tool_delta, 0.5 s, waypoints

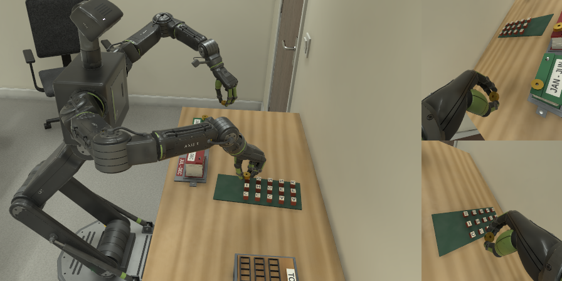R 135 753 961, 1 100 0, 84 -1 54, 18, tips 15 30 124, 24 64 125, 6 63 125, -10 41 57, -22 41 51. L 81 758 1448, 0 100 0, -79 0 61, 18, tips 15 -31 124, 24 -64 126, 6 -63 125, -10 -41 57, -22 -41 51. Base. Camera 880, 2 55 84, 100 -3 0

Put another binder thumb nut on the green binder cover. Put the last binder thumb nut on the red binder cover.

R635470497501501480485t502513496i499493498m499495498r499502499l500501499 L619479495500500521485t501490497i499507498m500504499r500498499l500500500 B500500500
